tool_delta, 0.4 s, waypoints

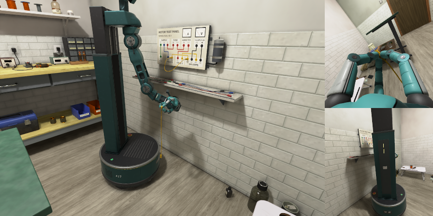R 7 393 1000, -58 -6 -82, -41 88 23, 7, tips 0 -9 149, 11 6 151, -11 7 151. Base. Camera 1133, 0 37 93, 100 -1 0

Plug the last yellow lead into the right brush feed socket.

R500500500500500500493t500500500i494496497m506496497 B500500483
